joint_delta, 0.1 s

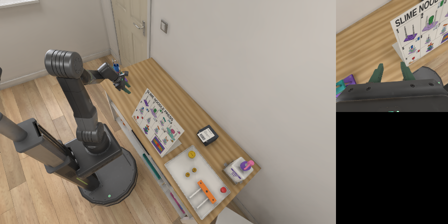R joints -50 16 117 -43 46 -69, 412 180 1024, 47 -20 -86, -48 -88 -6, 48. Torso joints 462. Base. Camera 73 -548 1928, 42 38 -83, 78 -61 11

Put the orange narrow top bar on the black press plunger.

R571465543503504489503 B500500500
